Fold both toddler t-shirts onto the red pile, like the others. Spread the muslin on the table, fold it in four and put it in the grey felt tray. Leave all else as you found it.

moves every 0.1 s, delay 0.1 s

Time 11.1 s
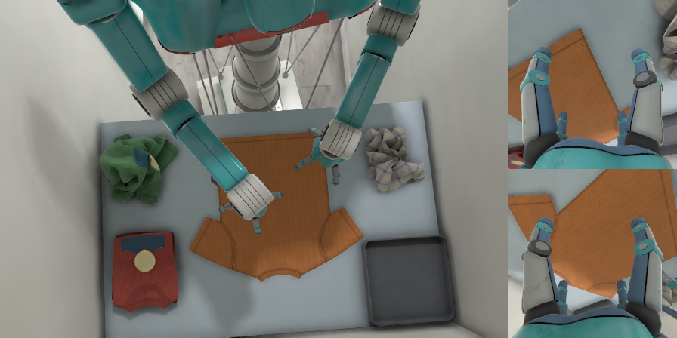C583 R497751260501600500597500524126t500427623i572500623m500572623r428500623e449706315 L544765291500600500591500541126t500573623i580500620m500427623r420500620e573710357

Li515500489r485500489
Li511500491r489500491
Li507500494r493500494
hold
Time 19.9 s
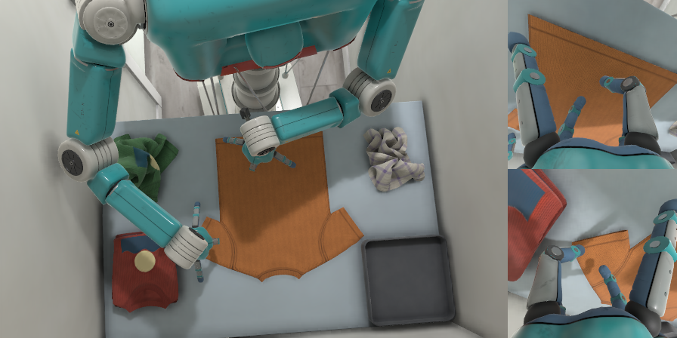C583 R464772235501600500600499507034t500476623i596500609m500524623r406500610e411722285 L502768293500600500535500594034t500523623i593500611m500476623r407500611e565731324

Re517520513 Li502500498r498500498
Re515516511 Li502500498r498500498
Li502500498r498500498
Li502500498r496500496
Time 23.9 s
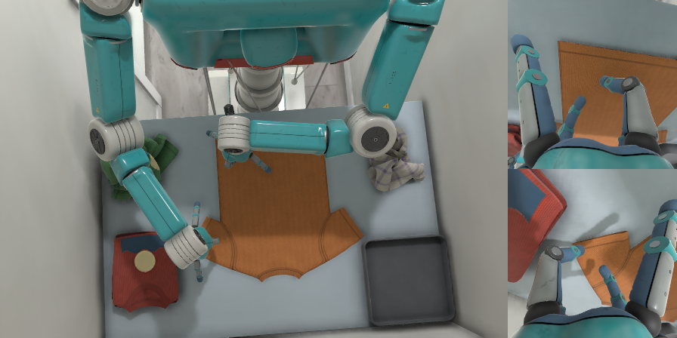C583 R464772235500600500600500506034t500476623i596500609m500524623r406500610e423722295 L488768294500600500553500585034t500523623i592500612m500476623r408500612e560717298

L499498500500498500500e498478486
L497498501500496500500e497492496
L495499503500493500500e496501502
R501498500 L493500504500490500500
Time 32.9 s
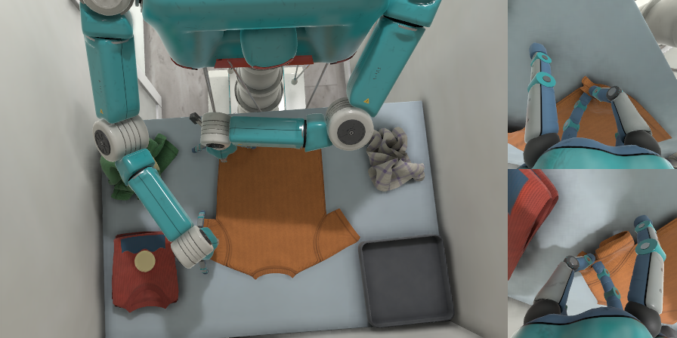C583 R467774235500600500600500507000t500496623i576500622m500509624r425500622e425722295 L478778299500600500493500600000t500503621i581500620m500490622r419500620e550717301

R515481501 L506491501
R516482501500500499500 L507492501
R517484502 L507492501
R518486502499500499500 L507493501
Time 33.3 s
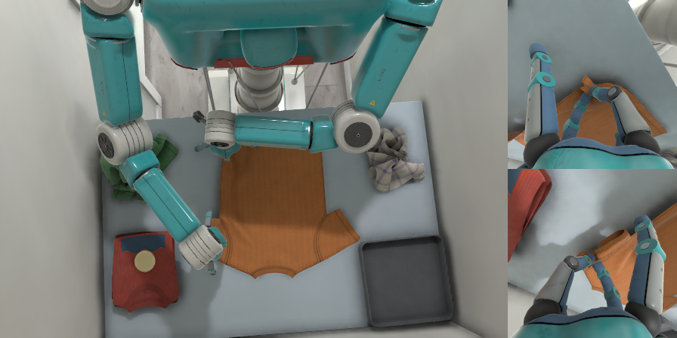C583 R473767235500600500600500507000t500496623i576500622m500509624r425500622e428720293 L480774299499600500493500600000t500503621i581500620m500490622r419500620e553717300

R519489502498500499500 L508494501
R520491502498500499500 L509495502
R521492502498500499500 L509495502
R521493502498500498500 L510496502
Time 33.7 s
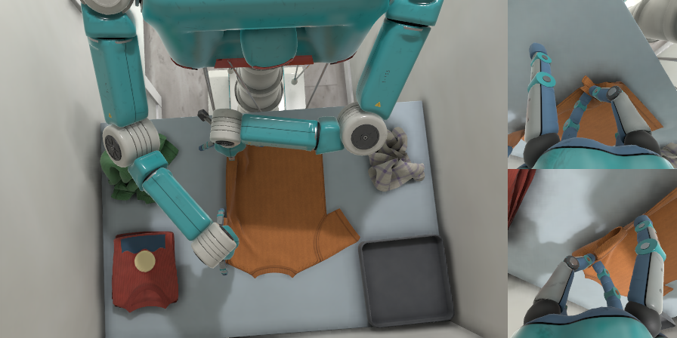C583 R483762236502600497600498507000t500496623i576500622m500509624r425500622e434719291 L484772299499600500493500600000t500503621i581500620m500490622r419500620e557717298

R522495503498500498500 L510497502
R521497503 L510498501501500499500
R521500503498500499500 L509499501
R521503502498500498500 L509500501500500500500
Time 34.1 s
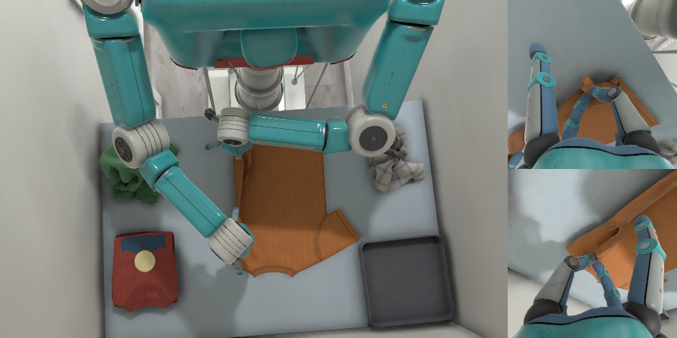C583 R492760237504600495600496507000t500496623i576500622m500509624r425500622e440718291 L488771299500600501493499600000t500503621i581500620m500490622r419500620e561717298

R521506502498500498500 L509501502
R521508502498500499500 L509502502
R520510503498500499500 L509502502
R518511502 L508502502
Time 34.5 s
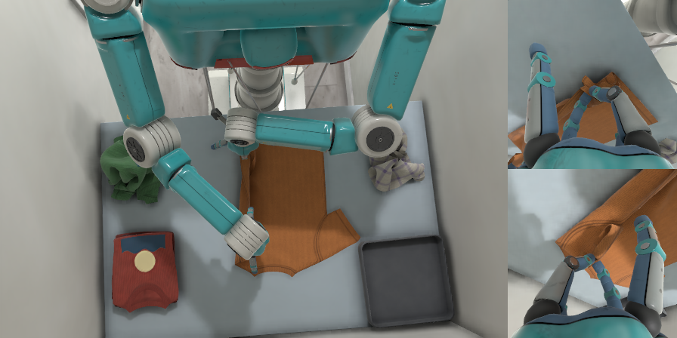C583 R501764237506599492600494507000t500496623i576500622m500509624r425500622e446718292 L492772299500600500492500600000t500503621i581500620m500490622r419500620e565718298

R517511502499500499500 L508503501
R516512502499500498500 L508505501
R515513502499500499500 L508505501
R513514502 L507506501
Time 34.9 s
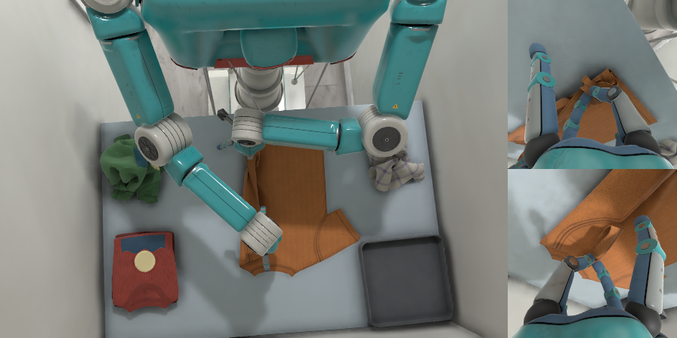C583 R508770238508599491599492507000t500496623i576500622m500509624r425500622e452717293 L496774300500600500493500600000t500503621i581500620m500490622r419500620e569719298

R510513502499500500500 L506506501
R507510502499500499500 L504504502
R505506501499500499500 L502502501
R502503501
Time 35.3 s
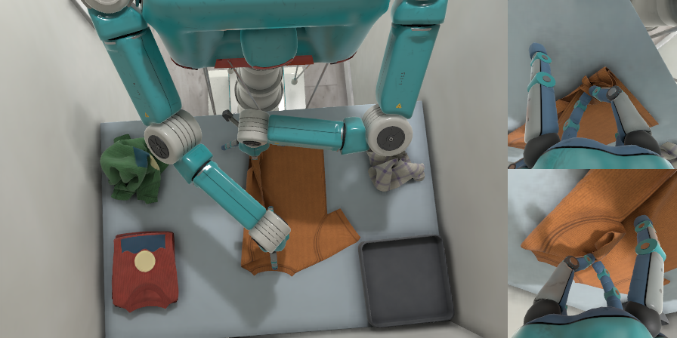C583 R513775238509599490599492508000t500496623i576500622m500509624r425500622e456717294 L498777300500600500493500600000t500503621i581500620m500490622r419500620e571720299

hold
L500499501
hold
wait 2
Rt500527474i502500499m500460459r497500499 Lt500476478m500537464r493500496
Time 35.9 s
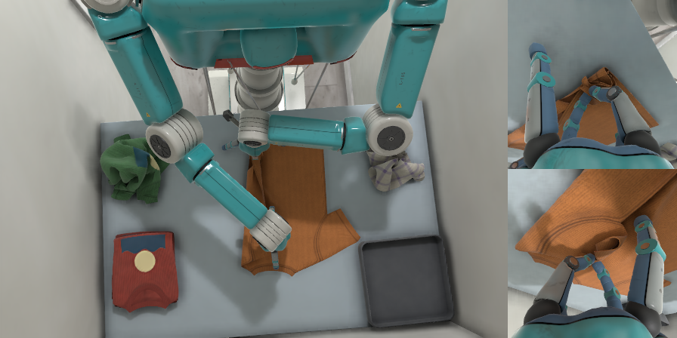C583 R513776238509599490599492508000t500496623i576500622m500509624r425500622e456717294 L498777300500600500492500600000t500503621i581500620m500490622r419500620e571720299

Rt500509490i511500494m500479483r489500494 Lt500494492i509500494m500519485r494500496
Rt500487499i512500494m500506497r485500491 Lt500514500i514500490m500494498r490500493
Rt500481501i515500491m500516500r485500490 Lt500520502i512500491m500485501r486500489
Rt500480501i511500492m500520501r489500492 Lt500521503i506500495m500481503r488500490
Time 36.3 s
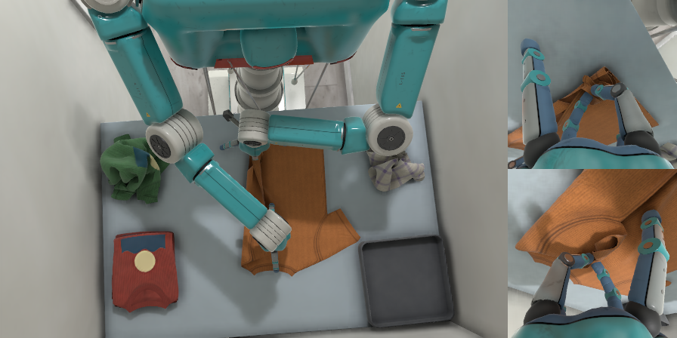C583 R513776238509599490599492508010t500487622i588500616m500510620r412500615e456717294 L498777300500600500493500600011t500513621i591500613m500488620r412500615e571720299

Rt500488501i506500495m500515502r492500494 Lt500513502i503500497m500486503r492500493
Rt500496500i503500497m500506501r495500496 Lt500504500i503500497m500494501r497500497
Rt500501501i503500497 Lt500499500i503500497m500499500
Li506500495m500502500
